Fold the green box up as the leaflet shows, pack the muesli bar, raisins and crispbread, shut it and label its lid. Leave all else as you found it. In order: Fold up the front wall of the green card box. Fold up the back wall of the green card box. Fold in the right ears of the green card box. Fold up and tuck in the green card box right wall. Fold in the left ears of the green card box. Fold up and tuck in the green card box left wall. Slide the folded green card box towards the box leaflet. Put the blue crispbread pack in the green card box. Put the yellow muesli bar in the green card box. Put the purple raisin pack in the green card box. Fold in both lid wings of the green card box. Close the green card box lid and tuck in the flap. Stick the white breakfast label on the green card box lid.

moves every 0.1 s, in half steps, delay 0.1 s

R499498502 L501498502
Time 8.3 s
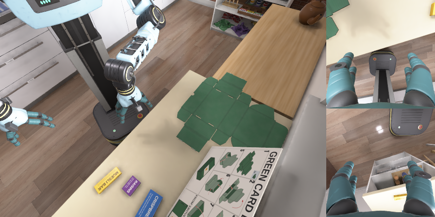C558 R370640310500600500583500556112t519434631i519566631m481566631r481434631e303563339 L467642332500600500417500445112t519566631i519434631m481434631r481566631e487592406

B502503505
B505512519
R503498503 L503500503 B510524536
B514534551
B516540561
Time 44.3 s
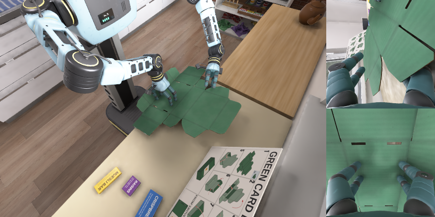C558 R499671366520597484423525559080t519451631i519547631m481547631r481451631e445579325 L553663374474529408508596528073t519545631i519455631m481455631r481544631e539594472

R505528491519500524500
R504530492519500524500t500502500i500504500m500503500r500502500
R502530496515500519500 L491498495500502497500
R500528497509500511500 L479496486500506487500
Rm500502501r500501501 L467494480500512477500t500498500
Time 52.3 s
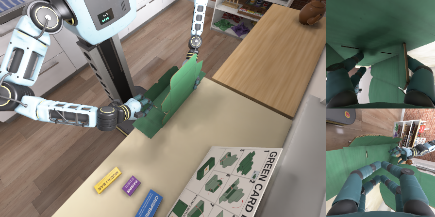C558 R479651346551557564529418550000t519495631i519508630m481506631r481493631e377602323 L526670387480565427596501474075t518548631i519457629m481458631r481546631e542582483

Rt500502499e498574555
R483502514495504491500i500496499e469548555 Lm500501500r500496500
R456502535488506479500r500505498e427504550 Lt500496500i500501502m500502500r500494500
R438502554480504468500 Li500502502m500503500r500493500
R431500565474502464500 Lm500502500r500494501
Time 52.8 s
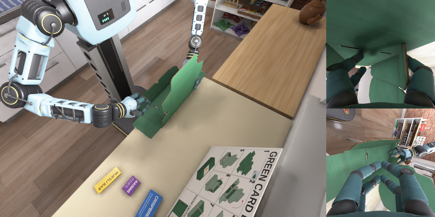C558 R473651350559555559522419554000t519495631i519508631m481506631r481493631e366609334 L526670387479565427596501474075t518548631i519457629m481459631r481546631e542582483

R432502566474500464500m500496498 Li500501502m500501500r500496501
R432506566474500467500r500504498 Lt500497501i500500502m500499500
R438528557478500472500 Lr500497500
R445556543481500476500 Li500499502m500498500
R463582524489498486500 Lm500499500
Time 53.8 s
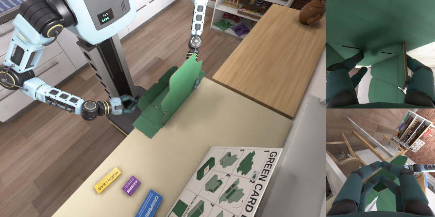C558 R460675360574547548499429571000t519495631i519508631m481506631r481493631e355615356 L526670387479565427596501474075t518548631i519457630m481461631r481544631e542582483

R555486457 Lm500498500
R561470464 Lt500497500i500500501m500497500r500497500
R565462476m500496498 Lr500497500
R570460483
R571462493 Lt500497501i500499502m500498500r500497500
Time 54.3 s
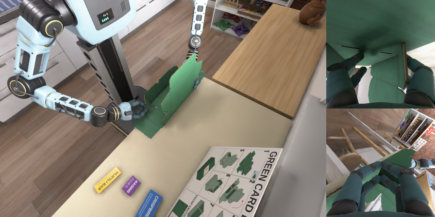C558 R474669353574548548500429571000t519495631i519508631m481505631r481493631e364619349 L526670387480565427597501474075t518549630i519457629m481459631r481546631e542582483

R572468504m500497498r500504498
R564478523498498501500 Lr500498500
R556490545497494502500i500497498r500503498 Li500500502m500501500r500496500
R539502559494488505500 Lt500494500i500504502m500505500r500492500
R521512562492484506500t500502499 Lt500492500i500507502m500508500r500489500
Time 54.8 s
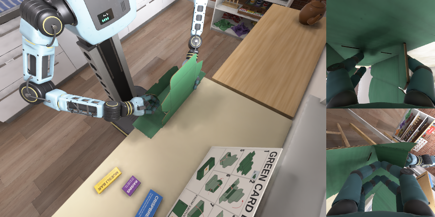C558 R487665359571550550498431572000t519494631i519507630m481506630r481493630e374624346 L526670387480565427597501474075t518548631i519457629m481459631r481546631e542582483

R507514548494486505500 Li500506502m500506500r500490500
Lt500495501i500504502m500501500r500494501
Lt501496501i500503502m500497500r500496501
Lt501497501i500502502m500496500r500497501
Lt500497500i500501502m500496500r500498500
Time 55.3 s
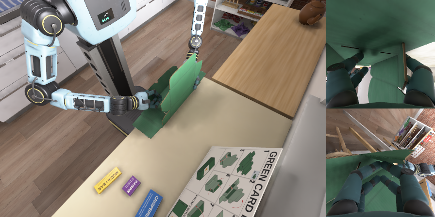C558 R488667365567553552495433574000t519495630i519508630m481506630r481493630e376625346 L526670387480565427597501474075t518548631i519457630m481462631r481544631e542582483

Lt500498500i500500502m500497500
Lt500497500
R503502500
Li500501501
R504502502
hold
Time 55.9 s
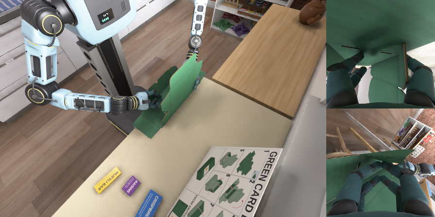C558 R488667365567553552495433574000t519495630i519508630m481506630r481493630e377625346 L526670387479565427596501474075t518548631i519457629m481459631r481545631e542582483

hold
Li500500502m500499500
Lt500497500r500497500
R500502503498498501500 Li500499502
R496508514497496502500 Lm500499500
R492512516499494506500 Lr500498500
R494512499510500515500 Lt500498501m500499500
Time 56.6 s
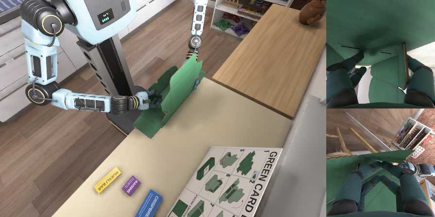C558 R488668366566554553495433574000t519495630i519508630m481506630r481493630e377625346 L526670387479565427597501474075t518548631i519457629m481458631r481546631e542582483

R500508477520506525500
R503508462526510530500r500504499
R504506456528512532500m500496499 Lt500495500i500501502m500502500r500494500
R504506456528512532500r500505499 Lt500492500i500506502m500507500r500489500
R502506455529512533500m500495499 Lt500491500i500508502m500508500r500488500
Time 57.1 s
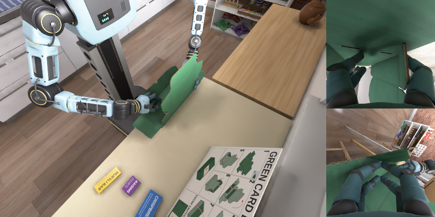C558 R487670360558556559513423562000t519495630i519508630m481506630r481493630e382625342 L526670387480565427597501474075t518548631i519457629m481458631r481546631e542582483

R500508452530512532500 Lt500493501i500506502m500505500r500491501
R493506442525512529500t500502499i500496499m500494498r500505498 Lt500495501i500504502m500499500r500495501
R476502425516508518500t500503499r500506498 Lt500497501i500503502m500496500r500497501
R466498405507504509500i500495498m500493497r500508497 Li500502502m500495500r500498500
R468498392t500502499i500496499m500495498r500505498 Lt501498500i500501502m500496500r500498500
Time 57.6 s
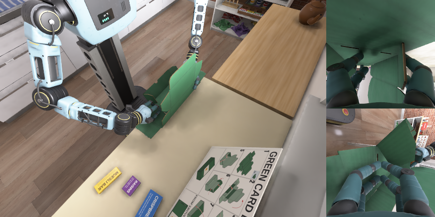C558 R485671347551556565533417545000t519495630i519508630m481505631r481493631e387623337 L526670387480565427597501474075t518548631i519456630m481462631r481544631e542582483

R490498391 Lm500497500
R530500400i500497499 Lt500496500i500501502m500499500r500496500
R566500409 Li500502502m500501500r500495500
R586502419
R592500432m500496498
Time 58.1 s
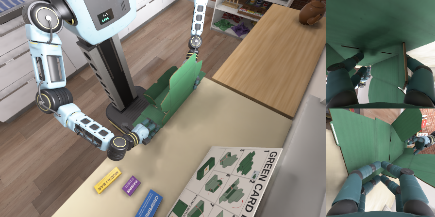C558 R488670324551555566534417544000t519495630i519508631m481506631r481493631e405620331 L526670387479565427596501474075t518548631i519457630m481459631r481545631e542582483

R584502461r500504498 Lt500497500i500501501m500499500r500497500
R570502495 Li500500501
R552506530498500504500 Lr500498500
R528506552501500504500 Lt501498501i500500502m500498500
R493504559501500504500 Li500499502
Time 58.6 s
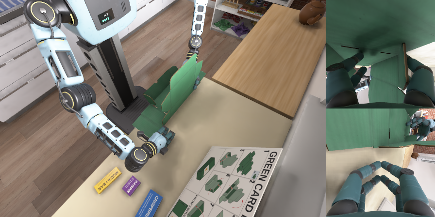C558 R504671320550556566535417544000t519495630i519508631m481506631r481493631e422616332 L526670387479565427597501474075t518548631i519456629m481459631r481545631e542582483

R463502560e418534509 Lr500498501
R449500561501500502500e407530508 Lt500497500i500500502m500501500r500497501
R450500565 Lt500494500i500505502m500505500r500492500
R456498570t500503499i500495498m500494497r500506497 Lt500491500i500509502m500510500r500487500
R463498573 Lm500508500
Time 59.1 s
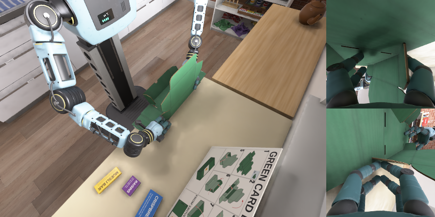C558 R496671334550557566536418543000t519495630i519507630m481506631r481493631e403622334 L526670387479565427596501473075t518548631i519457629m481460631r481545631e542582483

R472498578 Lt500494500i500506502m500502500r500492500
R487498577502500499500r500507498 Lt500498500i500505502m500497500r500496500
R514500573502506499500m500493498 Lt500499500i500504502m500495500r500498500
R538500561500512500500 Li500502502m500495500r500499500
R556502545500516500500t500503499i500497499m500497499r500507497 Lt501500500m500496500r500499500
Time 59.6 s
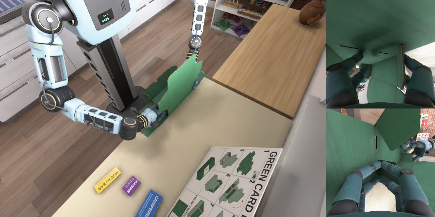C558 R492671348551556565537417543000t519494631i519507630m481503630r481492631e394625338 L526670387478566428596501473073t518546631i519456629m481463631r481542631e542582482

R561500526500520500500t500502499r500506497 Li500501502m500496500r500499500
R555502508500518500500i500497499m500497498 Lr500499500
R539496497500514500500 Li500500502
R512478496m500498499 Lm500498500r500497500
R491456495
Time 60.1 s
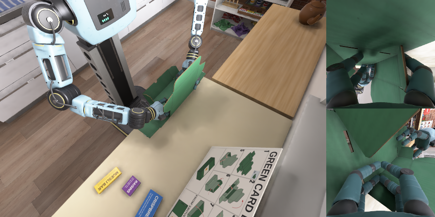C558 R504671354558556559542417537000t519494630i519507631m481503629r481491631e399627341 L526670387480565427597501474075t519547631i519456630m481458631r481549631e542582483

R481432495r500506497 Lt500500501
R474422493r500505498
R456426486500496500500
R436442477499492498500 Lt500497500i500504502m500504500r500491501
R407470466499486498500 Lt500493500i500509502m500509500r500485501
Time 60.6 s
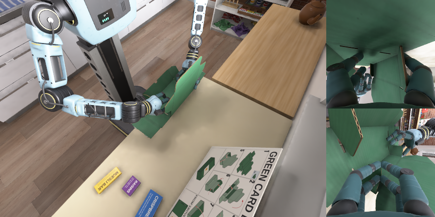C558 R497656352559557558542418538000t519494630i519507631m481505630r481492631e389623336 L526670387480565427597501474075t519547631i519456630m481457632r481549631e542582483

R389492460499482496500m500498499 Lt500492500i500511501m500510499r500484500
R380506457501482494500 Lt500494500i500508501m500506499r500488500
R381518462505488491500i500497498 Lt500496500i500506502m500499500r500494500
R394534472512500483500 Lt500498500i500504502m500495500r500497500
R408548484519510475500 Li500503502m500494500r500498500
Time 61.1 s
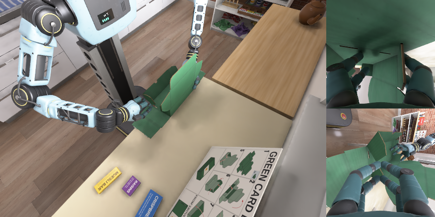C558 R473655344556553564534415541000t519494630i519507630m481505630r481492631e370615337 L526670387480565427597501474074t519546631i519456629m481465631r481542631e542582483

R424554494522518470500 Lt500499500i500502502m500495500r500499500
R433556499522524470500i500497499 Li500501501m500496500
R439558500522526470500e473524575 Li500500502r500499501
R440558502523526471500 Lm500498500
R443558502523524471500 Lt500499501m500498500
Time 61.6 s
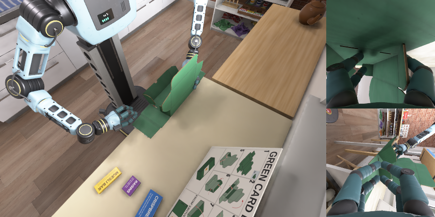C558 R457666342575528560518404522000t519495630i519508630m481505630r481492631e361619353 L526670387480565427597501474075t519547631i519456629m481459631r481546631e542582483

R451550503520522474500 Lr500497500
R470532504512514483500
Lt500498500i500500502m500501500r500495500
R498504501502502499500 Lt500495500i500504502m500505500r500491500
Rr500504498 Lt500494500i500506502m500506500r500490500
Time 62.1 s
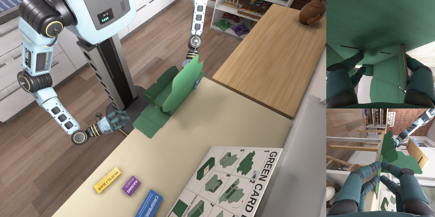C558 R449673343584510553506401509000t519495630i519508630m481505630r481492631e363623361 L526670387480565427597501474075t519548631i519457630m481458631r481546631e542582483

Lt500495500i500504501m500504500r500492500
Lt500497500i500503501m500500501r500495500
R502504499 Lt500498500i500502501m500497500r500497500
R503528498 Li500501502r500498501
R505558496 L494524502t500498501m500497500
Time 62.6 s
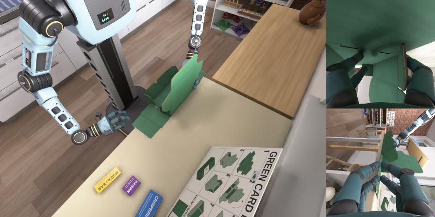C558 R449674343585509553506401509000t519495630i519508630m481505630r481492631e364624361 L526670387480565427597501474074t519547631i519456629m481461631r481545631e542582483

R509578495 L494522502i500500502r500498501
R512582493 Lt500498500m500498500
R525556483 Li500499502r500497500
R536526474500498503500 L494520502t500497500i500502502m500502500r500494500
R537496473498498504500 Lm500501500
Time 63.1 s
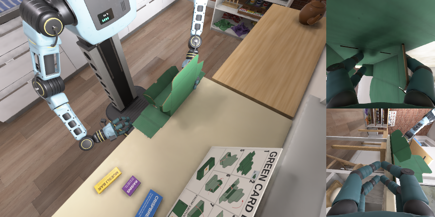C558 R451688341585509553505400508000t519494630i519508630m481505630r481492631e375630358 L526670387480565427597501474075t519547631i519456629m481458631r481547631e542582483

R531478478 Li500501502r500495501
R519460488495500504500e469486494 Lt500498501i500500502m500499500r500496501
R510448497495498504500
R509436508498492504500 Lt500499500r500497500
R514430517500486503500 Lt500498500i500501502m500501500r500495500
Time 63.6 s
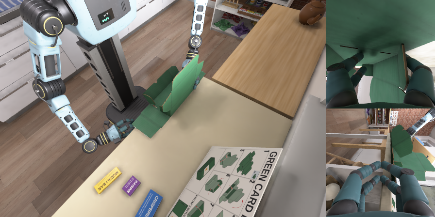C558 R457683337584512554508401511000t519495630i519508630m481505630r481492631e375628355 L526670387480565427597501474075t519547631i519456630m481459631r481546631e542582483

R520430528501482502500 Lt500494500i500506502m500505500r500490500
R524434537504480499500
R532446546506480498500 Lt500496500i500504501m500503500r500492500
R539460553508480497500 Lt500497500i500503501m500499500r500496500
R543480558508480497500 Lt500498500i500502501m500497500r500497500
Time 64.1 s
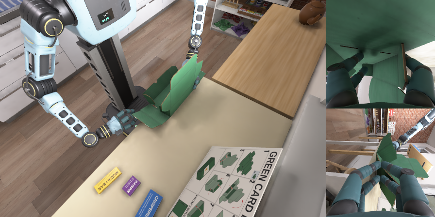C558 R462667345575512565507401510000t519494630i519508630m481505630r481492631e370625353 L526670387479565427597501474074t519547631i519456630m481462631r481544631e542582483

R546496561509482495500e538518496 Li500501501r500498500
R542520559509486493500m500498499 Lt500499501m500497500
R538538554509492493500r500504498 Li500500502m500497500
R529550543508506494500 Lt500499500r500498500
R520552535506520495500m500499499r500504498
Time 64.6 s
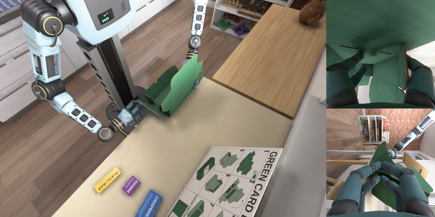C558 R470668356568504573502400504000t519494630i519508630m481504630r481492631e378629354 L526670387480565427596501474075t519547631i519456629m481459631r481545631e542582483

R513540523505534496500 Lt500497500i500503502m500502500r500495501
R508522517502542499500 Li500502502
R506508513500546500500 Li500501502m500501500r500496501
R507500512502544499500r500504499 Lt500498500m500499500r500497500
R508488507512538496500t500500499i500498500m500504502r500501499 Li500500502
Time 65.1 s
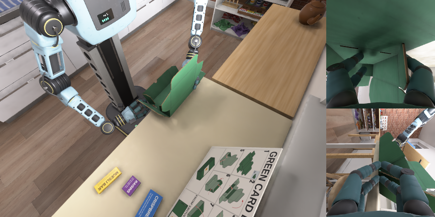C558 R473676361585499552499400500000t519494630i519508630m481503628r481491631e375632370 L526670387479565427596501473074t519547631i519456630m481459631r481545631e542582483

R507476499521530491500t500496500i500502500m500510503r500497500 Lt500499500
R508464494532522485500t500486501i500512501m500523504r500486500 Lr500497500
R507456489536516481500t500493501i500507501m500518504r500494500e507504528 Lm500499499r500497500
R506452488538514480500t500485501i500521502m500532505r500485500e507504522
R506452488539512482500t500496500i500516502m500522504r500496500
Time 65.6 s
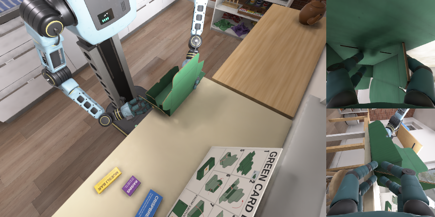C558 R474670360593486534491402484009t519485631i519510629m481509628r481482631e374633378 L526670387479565427596501474075t519547631i519456630m481458631r481546631e542582483

R510458490538510493500t500488500i500524500m500527501r500490499 Lm500499500
R514466492538506506500t500492499i500512499m500514500r500495499 Li500499501
R518472496535502518500t499492499i500504500m500502500r500500499
R519478498533498525500t499498499i500499500m500500499r500499500
R521480501521492527500t500505499i500496500m500493499r500506500
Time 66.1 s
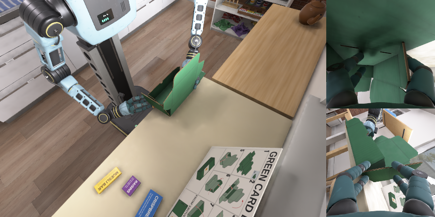C558 R475663357596481521491410457043t519469631i519528630m481536631r481464630e370630381 L526670387479566427596501474075t519548631i519457629m481457631r481548630e542582483

R522480503508486527500t500507499i500497500m500494499r500506500 L493522501i500499502
R522480505494480525500m500494500e475482430 Lt499496501i500500502m500503500r500493501
R522480505485476522500t500504500m500496500r500506501 Lt499494501i500501502m500504500r500491501
R522482505479472519500t500505500m500497500 Li500502502m500505500
R521482507476472519500t500504500i500505502m500499500r500504501 Lt500493500i500503502m500504500r500490500
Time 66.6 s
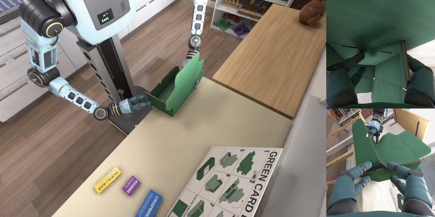C558 R477660357594502533516409461029t519474630i519519629m481529630r481467630e364626367 L527670387480565427597501475075t519549631i519458629m481459631r481547631e542582483

R521484507473476521500t500502500i500507502m500502500r500503501
R519484508472480522500i500509502r500503500 Lt500494500i500501502m500500501r500492500
R517488509471484525500m500503500r500502500 Lt499496501i500500502m500498500r500494501
R517490509470486526500t500500501i500510502m500503500 Lm500497500r500496501
R517490509468486528500i500509502r500502500 Li500499502m500497500
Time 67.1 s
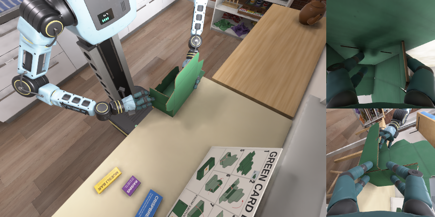C558 R480658359585528545537408486027t519476630i519519629m481530630r481466631e363618348 L527670387480565427597501475075t519549631i519458629m481461631r481546630e542582483

R515490509470486529500t500499500m500503501r500501500 Lt500496501r500496501
R515492509471488531500i500510502 Li500499502m500499500r500494501
R515496509469490532500 Lt500493501i500502502m500503500r500491501
R515496509469492532500 Lt500490501i500506502m500507500r500487501
R515498506468494533500t500502500i500507502m500500501r500502500 Lt500490500i500508501m500508499r500486500
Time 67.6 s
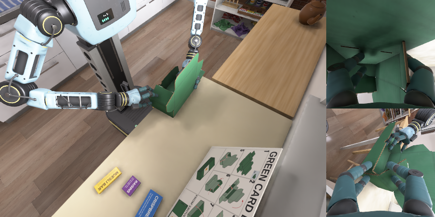C558 R482658361571556543557419512029t519475631i519520629m481532630r481466631e369610333 L527670387480566427597500474075t519549631i519458630m481460631r481547631e542582483

R515498506469494535500 Li500507501m500505500r500488500
R516498508469496535500 Lt499493500i500505501m500501500r500491500
R515500509468498533500 Lt499495500i500503501m500496500r500494500
R515500509468500533500 Li500502502m500495501r500495501
R515502509468502533500 Lt500496501i500500502m500494500r500496500
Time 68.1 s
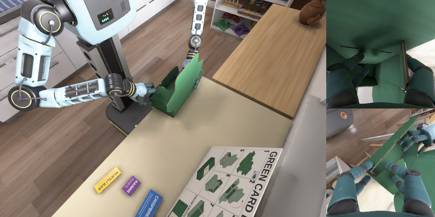C558 R483658362553580527574440531025t519476631i519517629m481531630r481468631e381616332 L527670387480566427597500474075t519549630i519458629m481464631r481545631e542582483

R515504506468504533500t500499500i500511502m500500501r500501500 Lr500496500
R514508504469502535500t500496500 Lt500496501i500499502m500497500
R515512503473502537500 Lm500498500r500496501
R514518502483502539500t500497500m500499500r500502500 Li500499502m500499500r500495501
R512524499493502536500t500502501i500509503m500496501r500504501 Lt499493501i500501502m500502500r500492501
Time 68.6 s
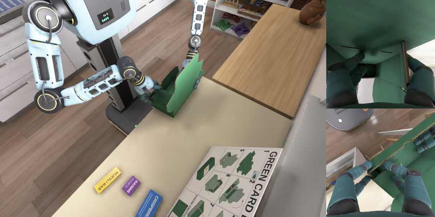C558 R485660364530595507586470541027t519473631i519516628m481531631r481469631e400622334 L527670387480565427597500474075t519550631i519458630m481459631r481547631e542582483

R508528494509502531500r500504501 Lt499492501i500504502m500505500r500489501
R505530491522502521500t500501500i500503502m500499500r500502500 Lt499491501i500505501m500506500r500489500
R501532492520502515500t500503498i500494499m500496499r500506498 Li500505501m500504500
R498536494507502509500t500500499i500503500m500496500r500506499 Lt500494500i500503501m500500499r500493500
R498540497497502510500m500494501r500507500 Lt500495500i500502501m500497500r500495500
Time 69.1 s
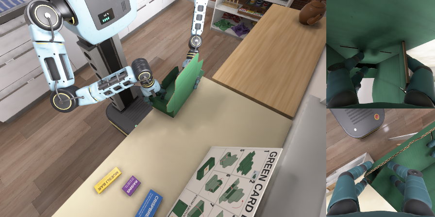C558 R486665363513598514590482539027t519476630i519519630m481530630r481471631e406623336 L527670387480565427597501474075t519548631i519457630m481464631r481544631e542582483

R499544498495502509500t500499501m500492502 Lt500496500i500501501m500496500r500496500
R498540497496502508500r500508500 Li500500501m500496500r500497500
Rm500488501 Lt500496501i500499502m500497500
Rm500486501r500511499 Lm500497500r500496501
Rm500485501r500511499 Li500498502r500496501
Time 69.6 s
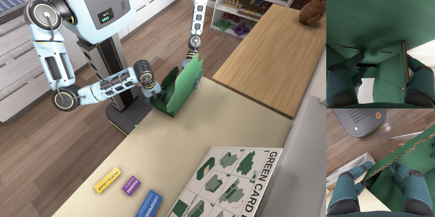C558 R486667363513599510590484540034t519475631i519525631m481534630r481470632e407624336 L526670387480565427597500474075t519550630i519458630m481460631r481547631e542582483

Rm500483501r500512499 Lt499494500i500500501m500501500r500493500
Rm500481501r500513499 Lt499490500i500505501m500507500r500488500
R496520495m500480500r500514498 Lt499487501i500509501m500511500r500483500
R496510495m500477500 Lt500489501i500507501m500508500r500486500
R498500497m500475499r500515498 Lt500492501i500505502m500501500r500490501
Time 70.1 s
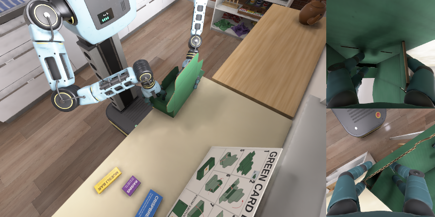C558 R486667363513599510590484540034t519475631i519525631m481534632r481471632e407624336 L527670387480565427597501474075t519549631i519458630m481466631r481544631e542582483

R499492496m500473498r500516497 Lt500494501i500503502m500496500r500493501
R499488493503502508500m500473496r500518496 Lt500495501i500502502m500494500r500496501
R501486492504500505500m500473494r500519495 Lt500496500i500501501m500494500r500497500
R504486489506498501500m500473493r500520494 Lt500497500i500500501m500495500r500497500
R509486488506496498500m500473492r500521494 Lm500496500r500497500
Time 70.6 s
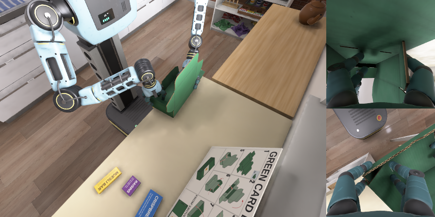C558 R486664363510599513590485541035t519474631i519525631m481528634r481470633e408623335 L527670387480565427597501474075t519549631i519457630m481461631r481545631e542582483

R512488486505494496500m500475492r500522494 Li500499501r500498500
R512490486505494496500m500476492r500523493 Lm500498500
R510492490m500479492r500524492 Lt499497501
R507492492t499503499m500479492r500525492
Rm500480491r500527491 Lt499496501
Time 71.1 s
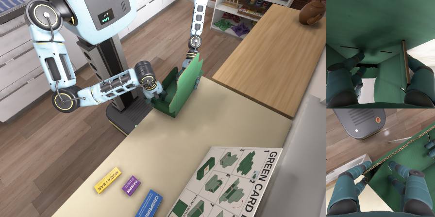C558 R488663361511598517588482544036t519473632i519525631m481523632r481468632e408622335 L527670387481565426597501475076t519550631i519458630m481458631r481547631e541583483

Rt499504499r500528491 Lt500493501i500502502m500503500r500492501
Rm500482492r500529490 Lt500489501i500507502m500509500r500487501
R503494498499500498500t499501499i500503500m500486493r500527490 Lt500488500i500509501m500510499r500485500
R505492496489500493500m500487494r500528490 Lt500489500i500508501r500487500
R505490496479502486500t499500499i500504501m500489495r500527490 Lt500492500i500506501m500501500r500491500
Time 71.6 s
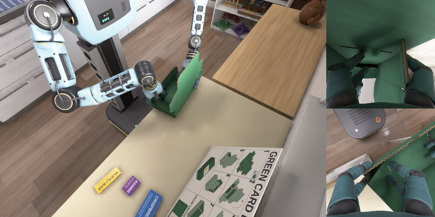C558 R488663361512598515587482545038t519473631i519527631m481522630r481469632e408622334 L527670387480564426597501475075t519549631i519457630m481467631r481543631e541583484

R501486494478504479500t500499499i500502500m500490495r500527489 Lt500494500i500504501m500496500r500494500
R496484495489506473500m500492496r500527489 Lt500495501i500501502m500494501r500496501
R493482495501506469500t500499500i500501500m500494498 Lt500496501i500500502m500494501r500497501
R493480495512506467500t499499500m500496499 Li500499502m500495501r500498501
R493482495520506467500m500499500r500522492 Lt499496501m500496500
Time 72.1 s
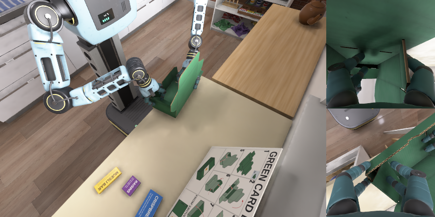C558 R487660360532595508585468543042t519471631i519529631m481520628r481476629e398621333 L527670387480564426597501475074t519549631i519459630m481461632r481545631e541583484

R495486494526504469500m500501501r500519493 Li500498501r500497500
R495490494529502469500m500502501r500517494 Lt500494500i500500501m500501499r500494500
R497492492530502471500t500501500m500503501r500516495 Lt500491500i500504501m500506499r500490500
R497494492532502472500m500503501r500514496 Lt500490501i500507502m500508500r500488500
R497494492532502472500m500503501r500513497 Lt500492501i500504502m500504500r500491500
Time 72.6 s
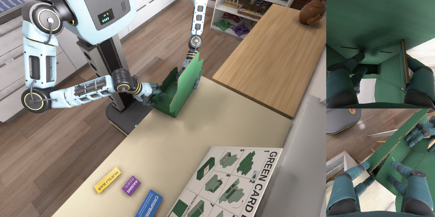C558 R486659359551581527576442531044t518470631i519529631m481524630r481478628e383617332 L527670387480565427597501474074t519549631i519459629m481463631r481544631e541582483

R498494494532500472500t500502500m500503501r500512498 Lt500494501i500502502m500499500r500494500
R498494494529502472500t500503500m500503501r500510498 Lt500495500i500501502m500496500r500496500
R500496497521502481500m500503501r500509499 Lt500496500i500500502m500495500r500497500
Rr500508499 Lm500496500r500498500
R504496502503500495500t500504500r500507500 Lt500496500i500498501m500496500r500498500
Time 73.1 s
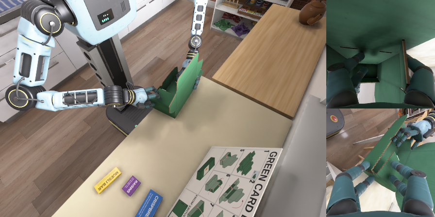C558 R485658357563566540566427518044t518469631i519529631m481528631r481477630e375613332 L526670387480565427596501474074t519549631i519459630m481461631r481544631e542582483

Rr500506500 Lr500498500
Rr500505500 Lt500497500r500498500
Rr500504500 Lt500497501i500497502m500498500
R508496504495500497500t500504500r500503500 Lr500498500
R510494503485500494500r500502500
R512492503479498493500r500502500 Lt500495501i500498502m500501500r500497501
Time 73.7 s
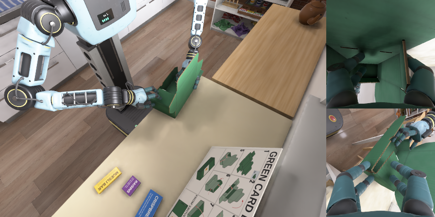C558 R485658357564566539565426520042t519471632i519529631m481529631r481476631e375613332 L526670387480565427596500474075t519550631i519459629m481458631r481545631e542582483

R511490501477498493500t500503499r500501500 Lt500493501i500502502m500505500r500493501
R510492500r500501500 Lt500491500i500504502m500507500r500491500
R506494501492500496500r500500499 Li500505502m500507500r500490500
Li500504502m500503500r500492500
R503498500r500500499 Lt499494500i500502501m500499500r500495500
